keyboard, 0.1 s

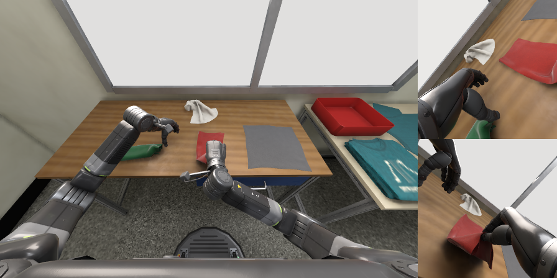R 10 501 363, 0 83 56, -1 -56 83, 0, tips 13 38 126, 17 53 126, 2 51 127, -13 47 122, -28 49 110. L -181 505 447, 0 100 0, -37 0 -93, 80, tips 15 0 124, 21 -94 125, 4 -94 125, -12 -95 122, -28 -96 107. Base. Head 0 49. Camera 1445, 0 76 66, 100 0 0

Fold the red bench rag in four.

R> r3 w11 k3 L> x1
